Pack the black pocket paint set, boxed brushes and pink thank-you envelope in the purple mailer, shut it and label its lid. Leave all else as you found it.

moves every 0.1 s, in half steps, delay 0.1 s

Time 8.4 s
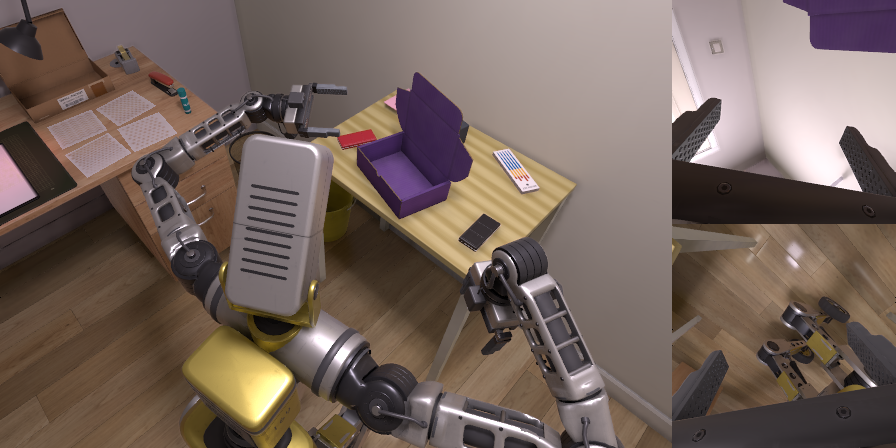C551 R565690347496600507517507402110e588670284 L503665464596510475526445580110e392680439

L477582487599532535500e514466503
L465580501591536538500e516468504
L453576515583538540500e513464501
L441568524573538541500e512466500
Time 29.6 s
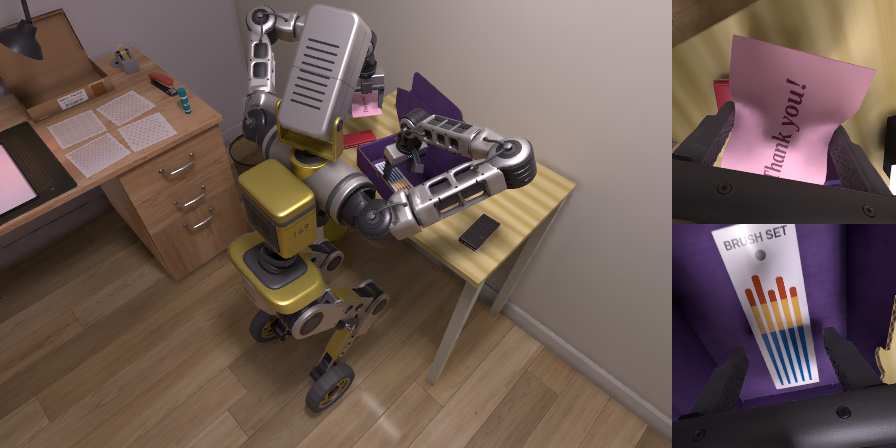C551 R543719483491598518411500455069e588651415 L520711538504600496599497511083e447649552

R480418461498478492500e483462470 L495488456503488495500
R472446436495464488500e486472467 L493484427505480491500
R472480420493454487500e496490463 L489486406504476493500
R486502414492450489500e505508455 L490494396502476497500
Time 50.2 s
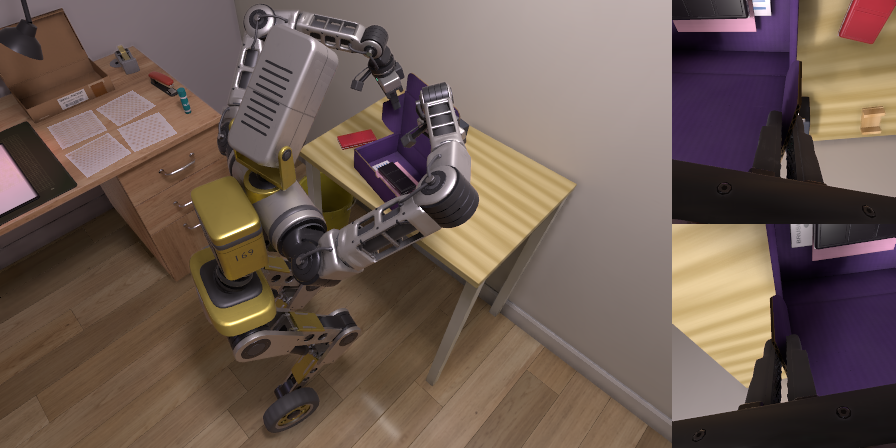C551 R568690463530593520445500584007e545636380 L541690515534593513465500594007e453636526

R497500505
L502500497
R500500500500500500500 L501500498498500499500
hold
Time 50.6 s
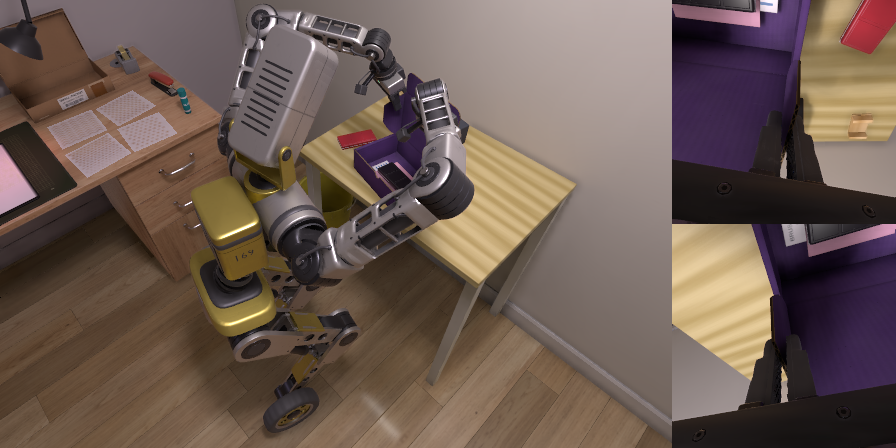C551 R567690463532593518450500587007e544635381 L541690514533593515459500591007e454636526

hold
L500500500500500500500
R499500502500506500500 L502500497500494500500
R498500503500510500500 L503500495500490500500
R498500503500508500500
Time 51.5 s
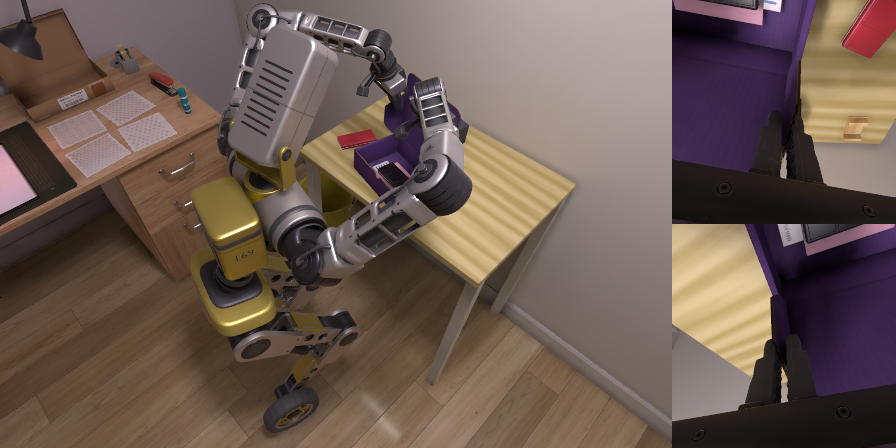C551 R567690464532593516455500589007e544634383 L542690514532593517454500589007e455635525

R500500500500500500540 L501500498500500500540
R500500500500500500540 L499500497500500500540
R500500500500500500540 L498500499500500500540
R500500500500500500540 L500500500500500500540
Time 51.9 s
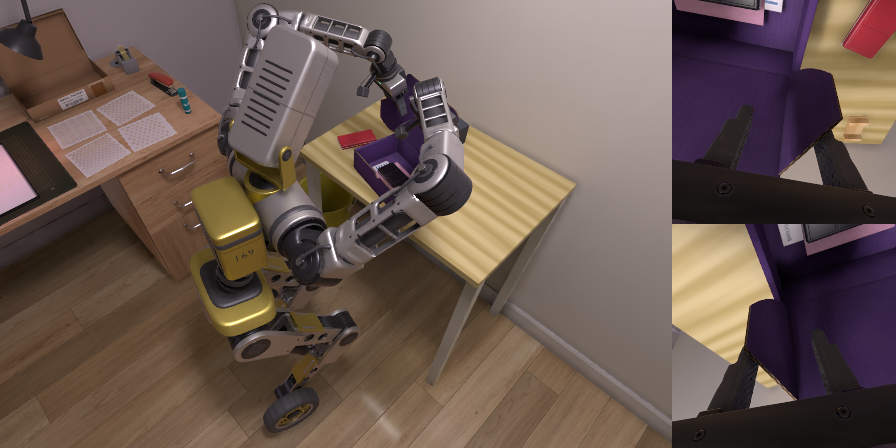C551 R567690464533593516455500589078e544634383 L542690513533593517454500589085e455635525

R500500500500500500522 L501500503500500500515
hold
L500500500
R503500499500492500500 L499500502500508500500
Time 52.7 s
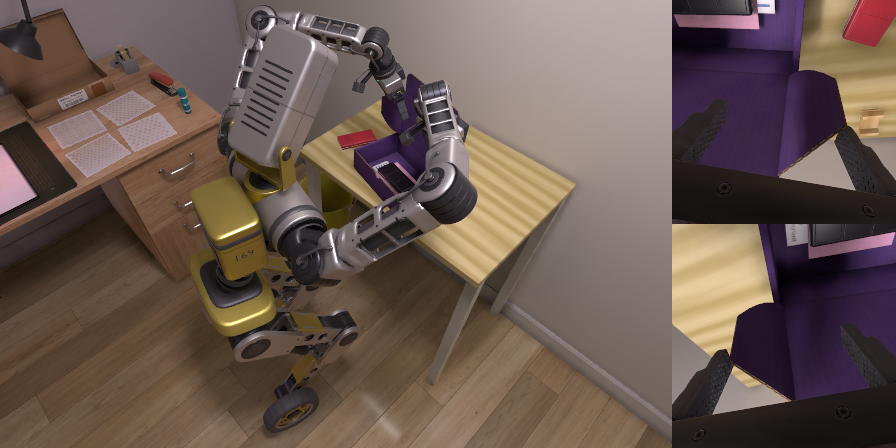C551 R568690463528593524434500576100e547638379 L542690515536593509476500597100e452639529

R508502498502446501500 L500502509498552499500
R508502498502446501500 L498502508500552500500
R509502496500446500500 L499502506501552498500
R509502496500446500500 L499502506499552497500e498524515
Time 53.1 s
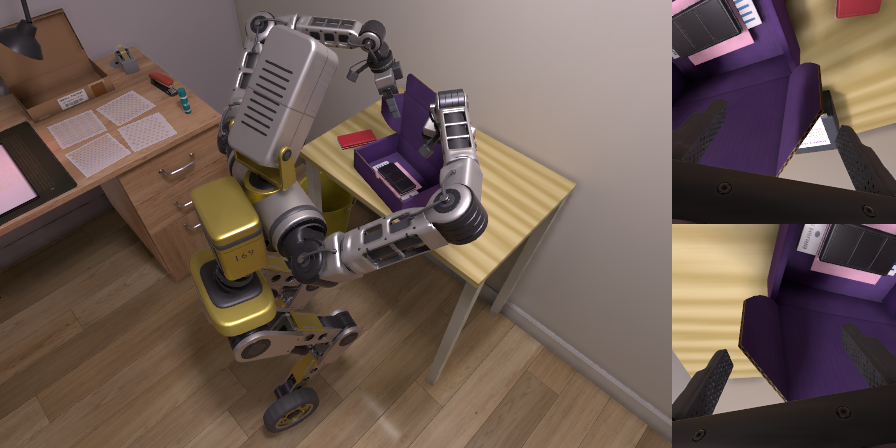C551 R570690463515593533410499543100e552645373 L541691517537593494515501599100e451646535

R508502498503446499500 L501502507498552499500
R507502499503446499500e515524494 L500502504500552500500
R505502498500444500500 L500502504500552500500
R504502500500444500500 L500502504500552500500
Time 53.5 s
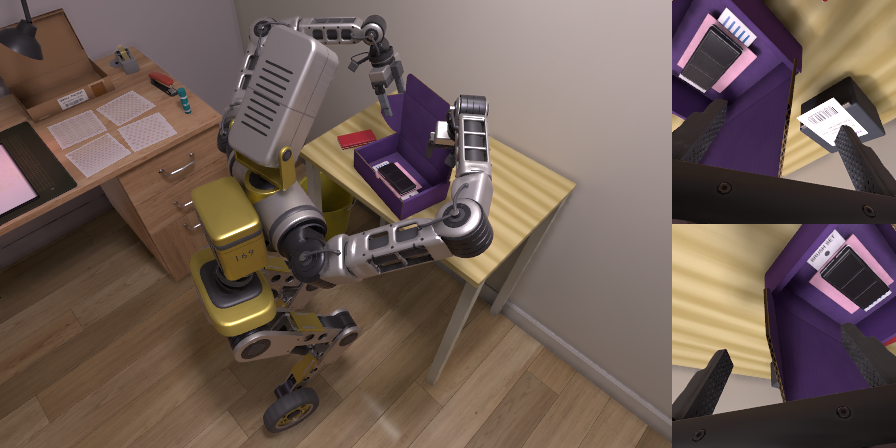C551 R572691462501593538400499504100e556651372 L541691518532593480552501586100e453651537

R507504499502446501500 L500502504498552499500
R506504501502446501500 L501502503497552496500
R504502500502446501500 L501502503499552497500
R503502502502446501500 L501502503498552499500
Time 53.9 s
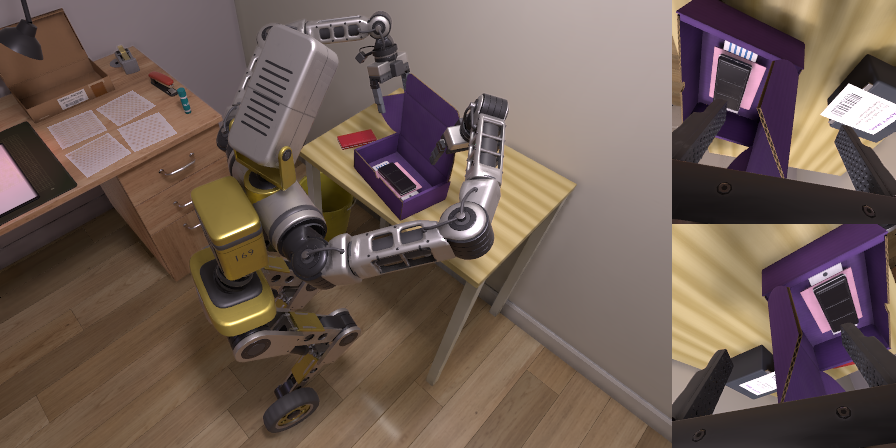C551 R573691463483592535409498459100e559657376 L541691519521592466583501555100e458655538

R503502502502446501500 L500502500498552499500
R503502502502446501500 L502502501498552499500
R503502502503446499500 L500502500500552500500
R503502504503444499500 L501502498500552500500e542502478
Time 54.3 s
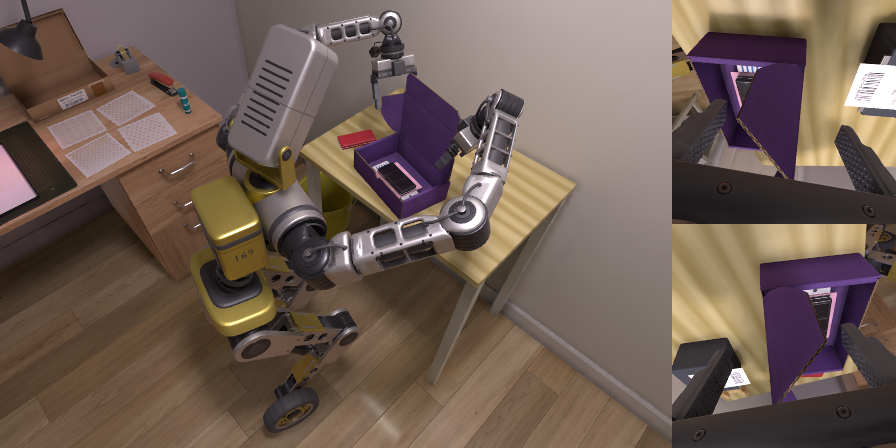C551 R574692463471591528429499430100e560660385 L541692519509591460597501524100e466658536

R500502504500444500500 L501502498498552499500
R498502503500446500500 L501500498498550499500
R498500503502448501500 L502502497498548499500
R499500502501456503500 L500500496498542499500
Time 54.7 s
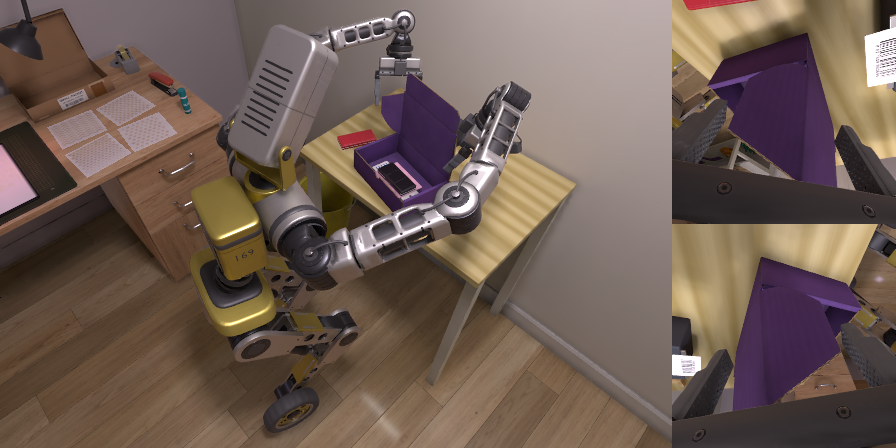C551 R573692464460591513467499406100e558662397 L542692518492591459598501482100e476659530

R499500502501466503500 L501502498497532501500
R497500501502478501500 L501500498499520502500
R500500500500490500500 L501500498500510500500
R500500500
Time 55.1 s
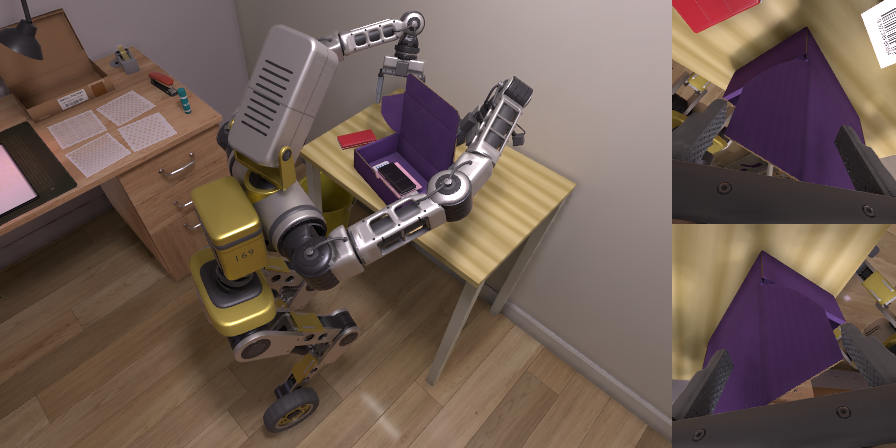C551 R573692464458590508480499402100e556663403 L542692518486590459595501469100e481660527

L499500502
hold
R500500500500500500477 L500500500500500500477
R500500500 L500500500
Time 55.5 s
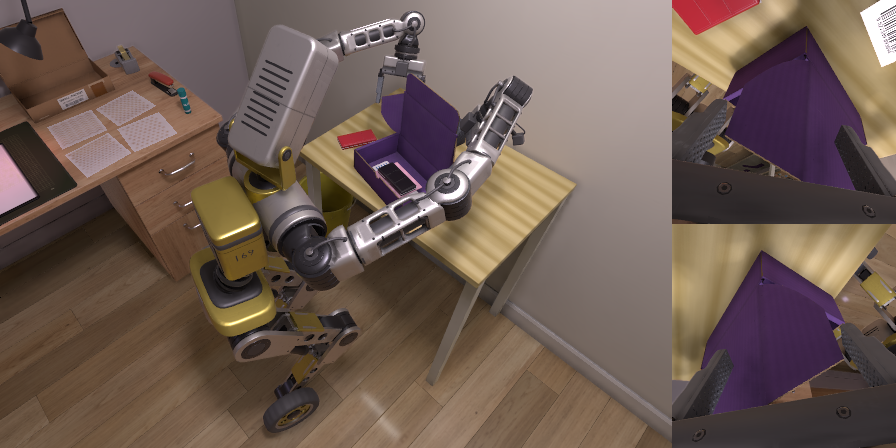C551 R573692464458590508480499402080e556662403 L541692518486590459595501470080e480660527

hold
L501500498500500500500
R499500502500500500497
L501500498500500500497
hold
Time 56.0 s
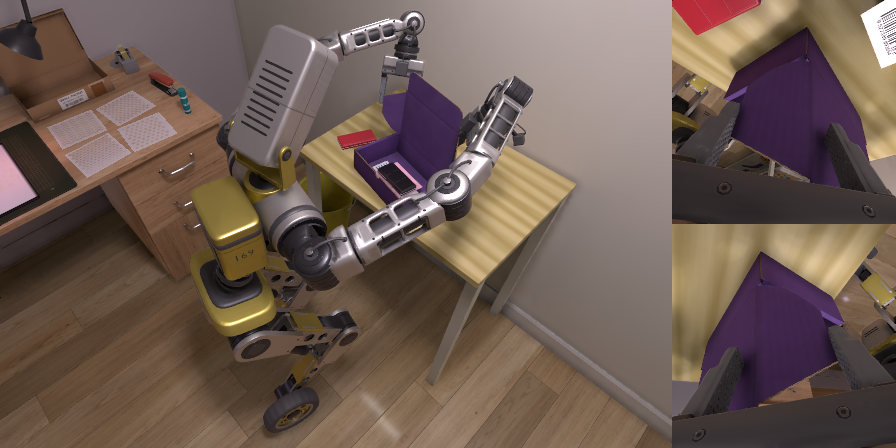C551 R574692464458590508479499402079e556662403 L541692518486590459595501470079e480660527

hold
R492502502504506497490 L497502494500494496490
R487502499506516497490e515494449 L492502491501484494490
R481502505505518498490e511494456 L494502483498482495490
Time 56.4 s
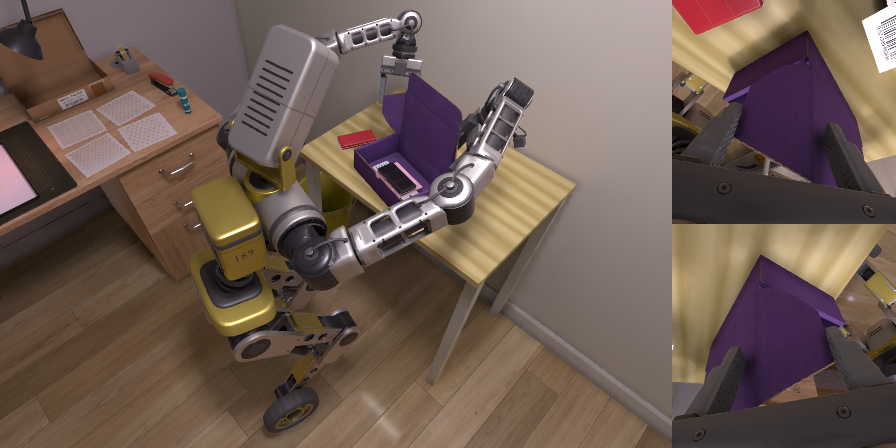C551 R573692463461591512473501404074e558662397 L540692519491591459597499477074e476660530

R484502507505520503490e508498465 L497502485495482497490
R485502510504520505490 L500500484494480499490
R485500510505522507490 L501500482492478498490
R484502512507524508490 L501500482490476497490
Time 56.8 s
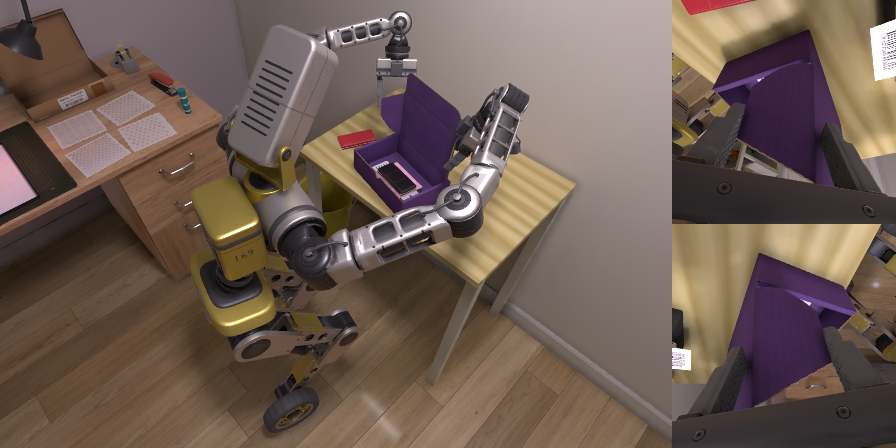C551 R572692463463590521455502410070e559661390 L539692517500590457600498495070e470660534

R484502512507526508500 L502500480490474497500e471498516
R484500512508530507500 L502500480489472496500
R484500512509532508500 L502500480489470496500
R484500512510532506490 L504500481490468494490
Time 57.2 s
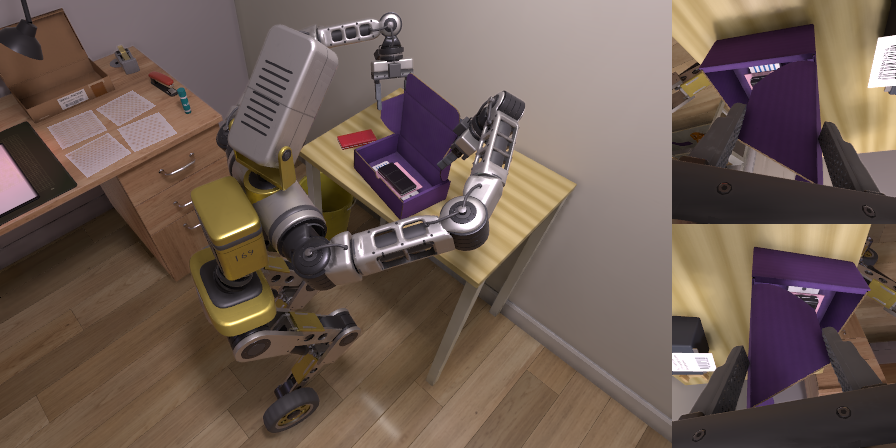C551 R569692464466588533435503424068e561662382 L539692515511588454598497519068e462659538

R486500513510532506500 L504500481490466494500
R486500513511534504500 L505500482489464491500
R486500513513534505490 L505500482489466491490
R488500514514534503500 L505498482490466490500
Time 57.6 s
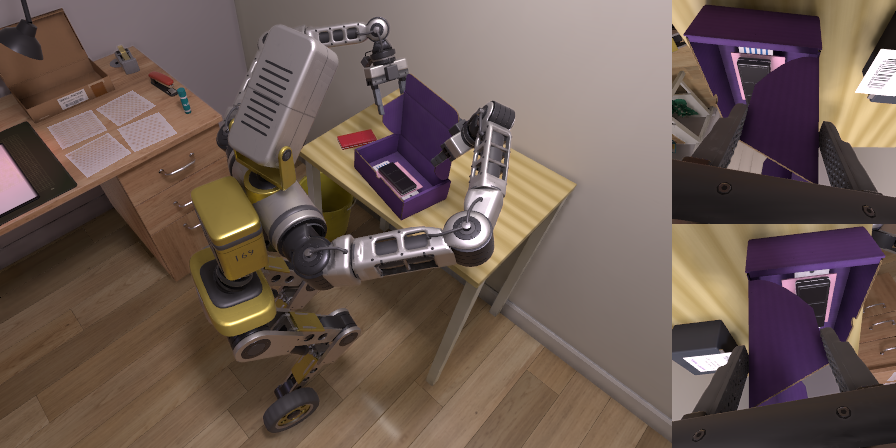C551 R568692465475585546417505445065e561662373 L540692513528585455589495545065e454660541

R488498514512532502500 L505498482492466491500
R490498510512526502500 L506498485492474491500e468494505
R491500508512516500490 L502500488492482489490e472498505
R490504501515508494500 L496504491497490485500
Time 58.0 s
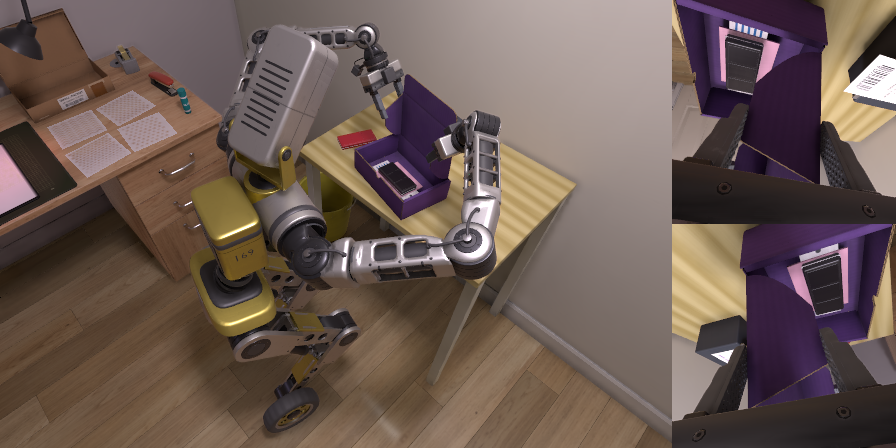C551 R566693467486581557408510463064e560662367 L540693510543581460577490563064e447659543

R485506498519504487500e493502459 L488504489499496477500
R481510494523500483500 L485508487502500469500
R477512492528498479500 L482510483504502465500
R475514491531498478500 L482514483505504464500
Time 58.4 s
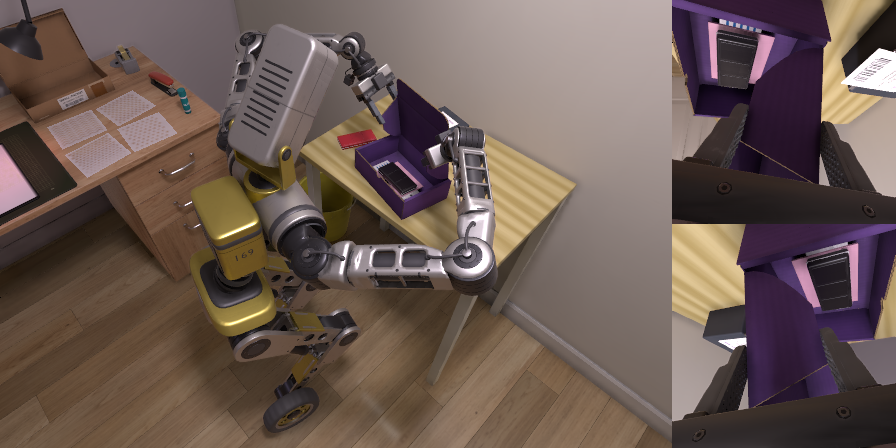C551 R562695465498572570410529467064e558663357 L537695508560572465572470562064e436664545

R475516491531496478500 L479514484505506464500
R475518491529492477500 L479518484505508464500
R478520490527490476500 L481518485505508464500
R478522490524488477500 L480520486507512467500
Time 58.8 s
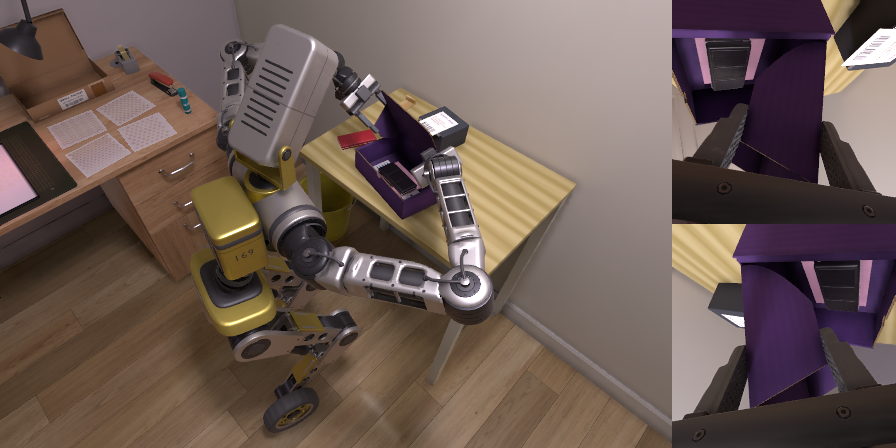C551 R558698463506558581418549471064e556669346 L533698505574558466565451557064e424672546

R481522489523484476500 L482522487511516469500
R483524490519484474500 L484522488512516470500
R484524491518484476500 L485522489511514472500
R485520494514486480500 L488520493510512478500
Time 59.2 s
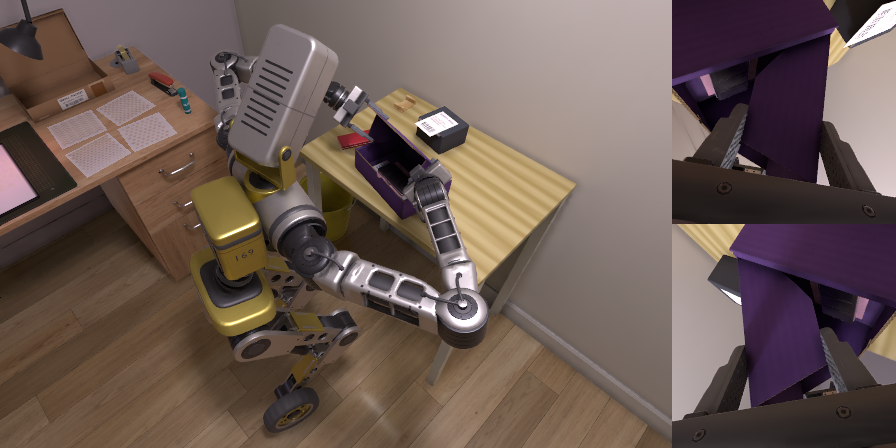C551 R554704460507543590434570472064e553676339 L529704503582543463556430544064e415680546

R490516497509492484500e495512488 L491514495509510484500
R494508499507494492500 L496506495
hold
hold
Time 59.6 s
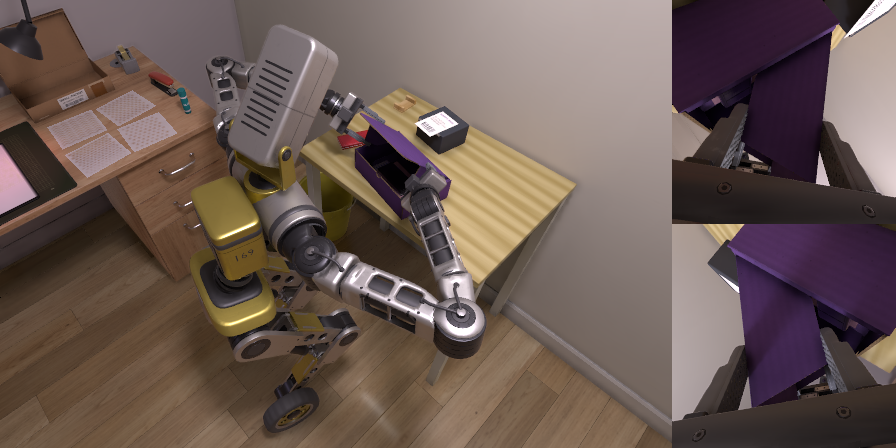C551 R553705460508541591439574472064e553677338 L528705503583541463554426540064e413681545

hold
hold
L501500494
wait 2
L501500494498504499510
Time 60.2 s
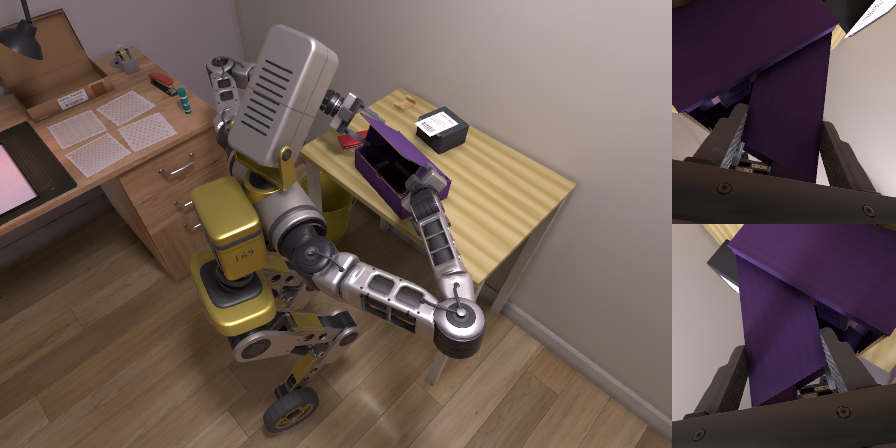C551 R553705460508541591439574472064e553677338 L528705503583541463554426540064e413681545

hold
L501500494498502499500
hold
L496498500
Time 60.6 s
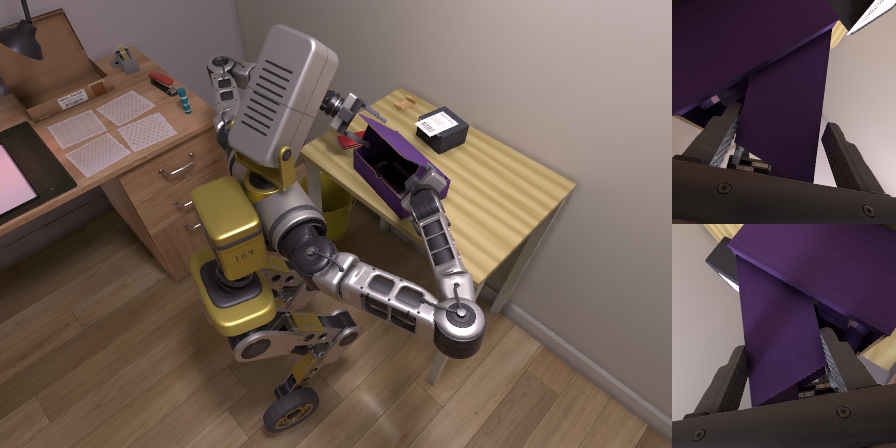C551 R553705460507540591439574472064e553677338 L528705502583540462554426540074e414681545

L475488511
L455476523
L452460533502500505500
L464446535505500512500
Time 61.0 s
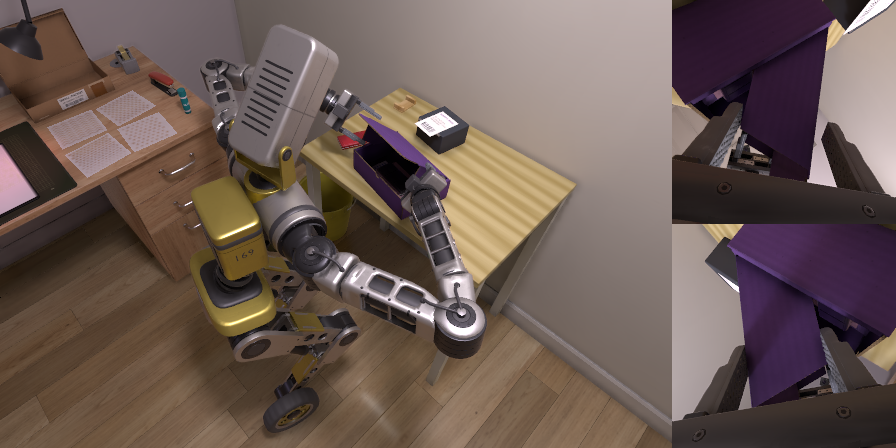C551 R553705460507540591439574472064e553677338 L520700507583541462555427540074e405684542

L500432532508500523500
L535422524511500534500e585432525
L555416513511498538500e610406521
L556418499511494538500
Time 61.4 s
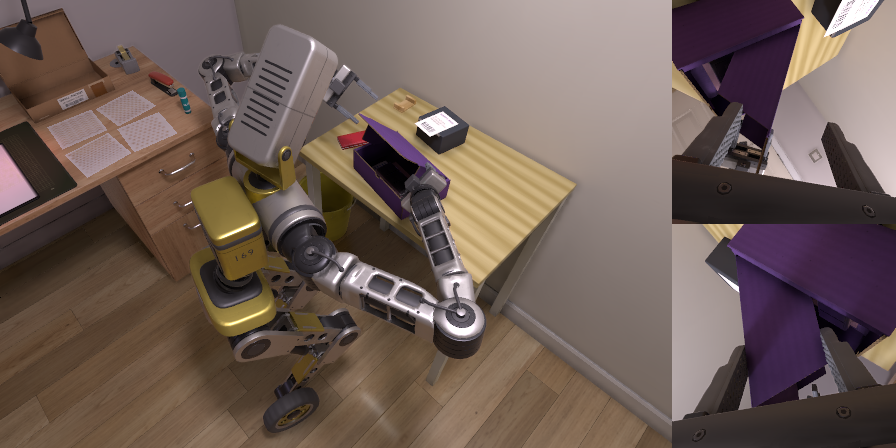C551 R553705460507540591439574472064e553677338 L524686512573558465568436536074e419672545

L553436468510490535500
L551456439509486533500
L544478417508482527500e593412458
L537494406510480524500e583416446
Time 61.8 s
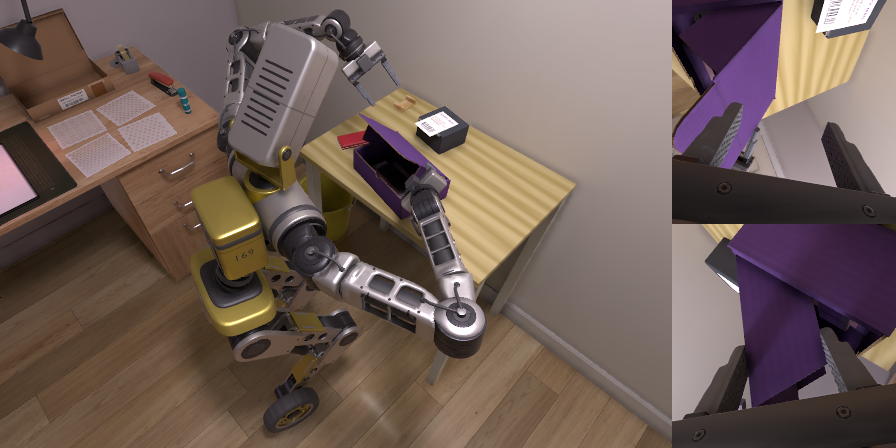C551 R553705460507540591439574472064e553677338 L535673503558577474580453538074e441652540

L535496405517480528500e590416427
L534494407522480531500e599418406
L531504416524480530500e593434401
L522518432522484526500e576456410
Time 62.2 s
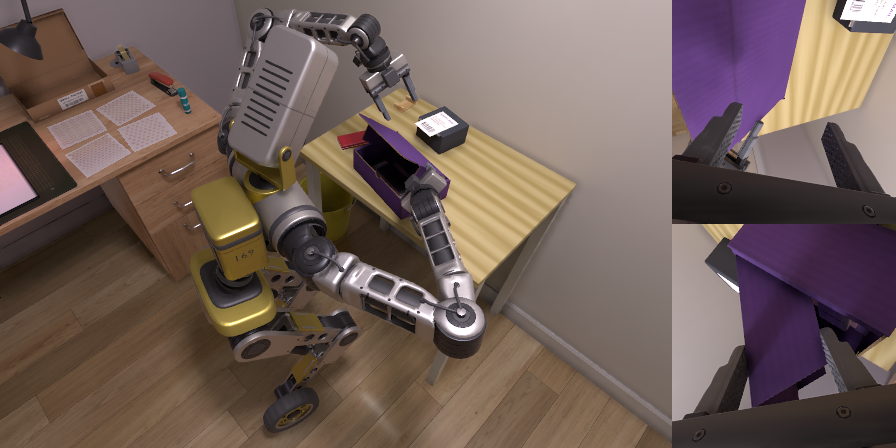C551 R553705460507540591439574472064e553677338 L543673481540592496582466546074e461635522

L499536453513490517500
L476548470
L469558482
L478564490
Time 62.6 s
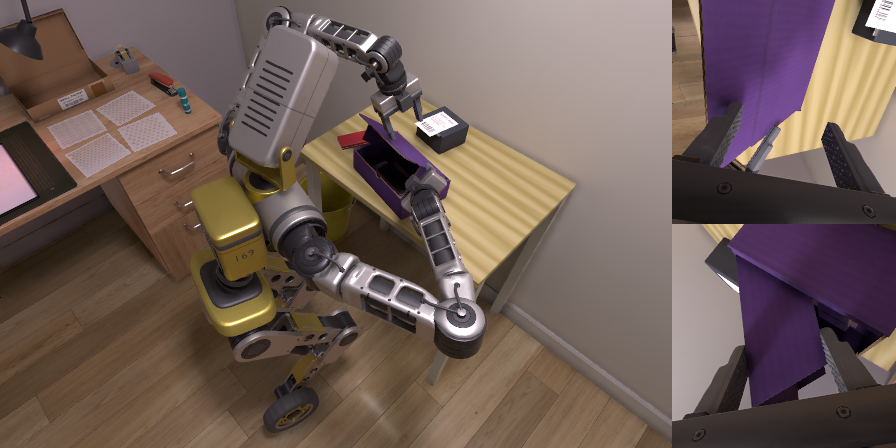C551 R553705460507540591439574472064e553677338 L540682473533594503582469548074e466633516

L496572500500502500500
L513570510501502498500
L525554516505502491500
L532538520513502482500
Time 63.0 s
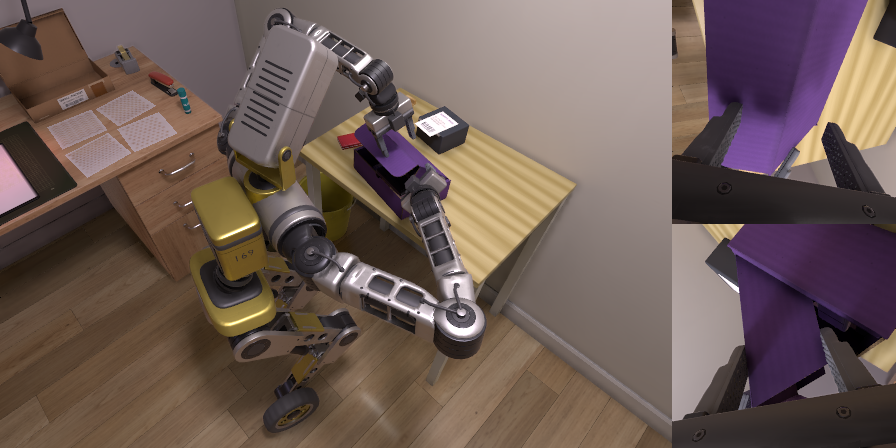C551 R553705460507540591439574472064e553677338 L542694474536593504582467548074e468636519

L530520519517500473500e494488490
L529508518518500469500e487480486
L529496518519500467500
L527492517518500469500
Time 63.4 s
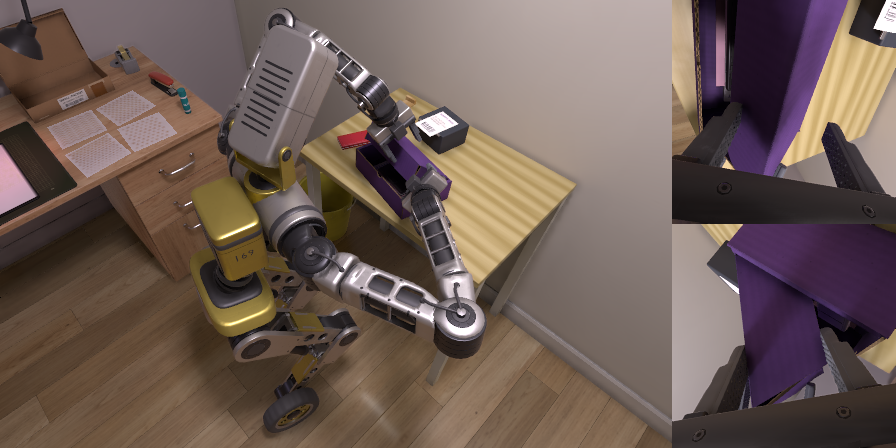C551 R554705460508541591439574472064e553677338 L547696477554583515572446542075e466633516

L521490512515500474500
L514492508510502483500
L502500501501502498500
L491508495491500516500
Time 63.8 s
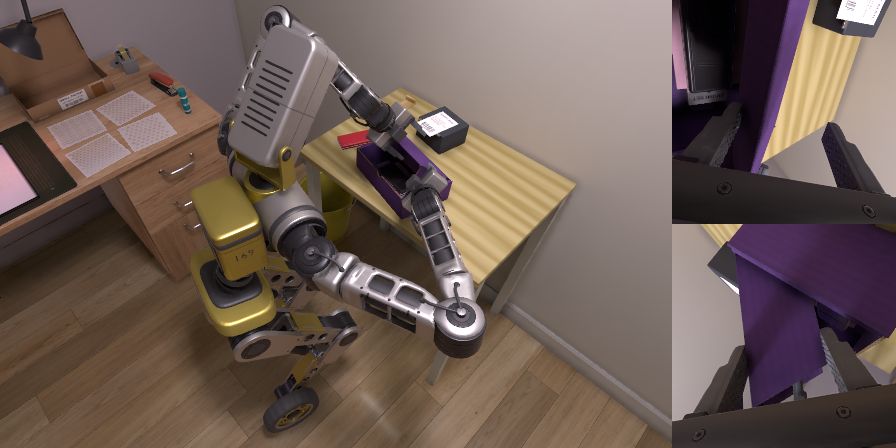C551 R554705460508541591439574472064e553677338 L550695479563575520566435538074e465632515

L481512489483500530500
L472514484479500537500
L472512484481502533500
L477508487486502524500
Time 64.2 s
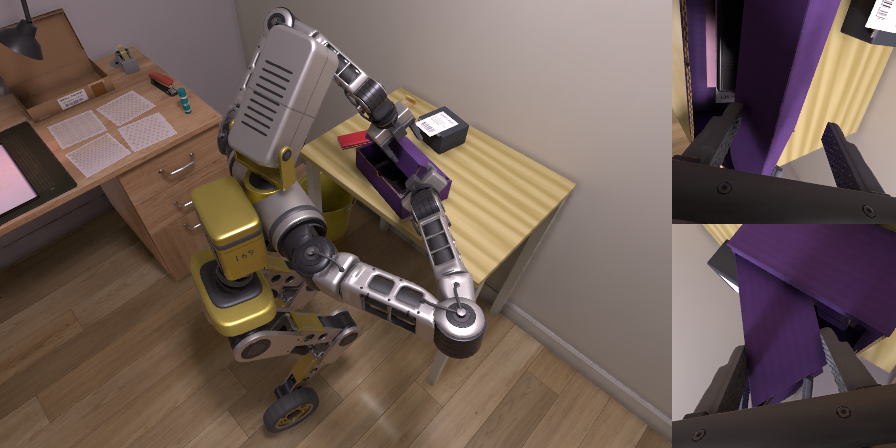C551 R553705460508540591439574472064e553677338 L545698476544589510578456545074e467635518

L488504493492500514500
hold
hold
hold
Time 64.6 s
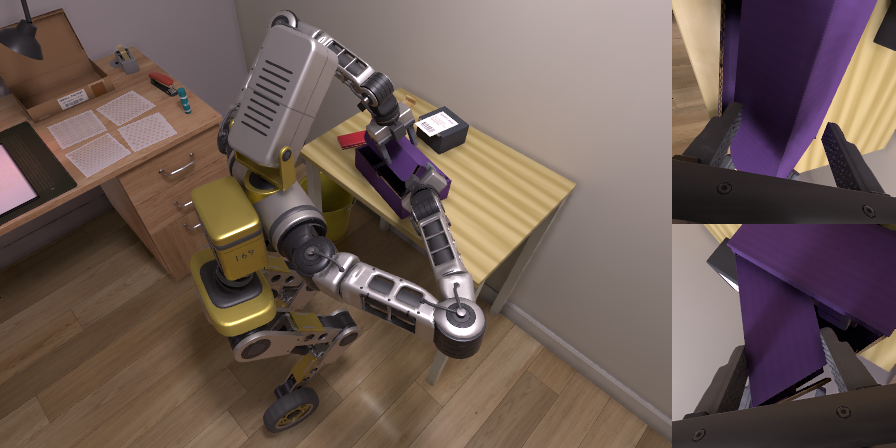C551 R553705460507540591439574472064e553677338 L542698475536593505581466547074e468637519

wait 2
L501500503
hold
L501502503
L501502503
hold
R498500499500500500516 L502500501500500500469
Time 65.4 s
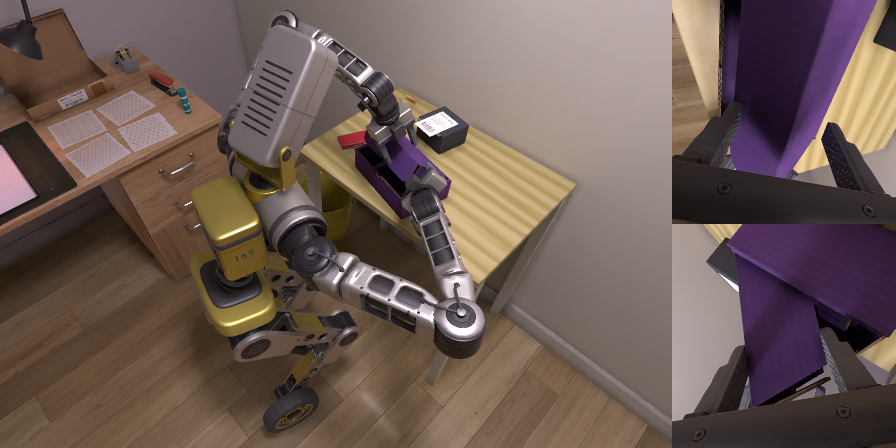C551 R553705460507540591439574472064e553677338 L542698475536593505581466547074e468637519

L500500500
R497498496 L500502500
R498492478 L498504499
R500482456 L498504499500500500497
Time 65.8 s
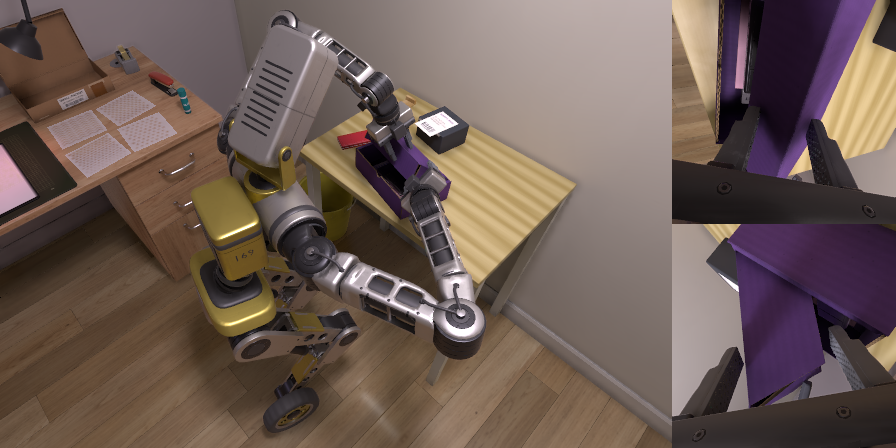C551 R553704458507540591439574472080e551677336 L542698475537593505581466547044e468637519

R510474437 L498504499
R519472433497502496500 L497504498500500500500
R533466461493506492500 L495510497503500495500
R543464497491510488500 L493516496506500490500e491486492
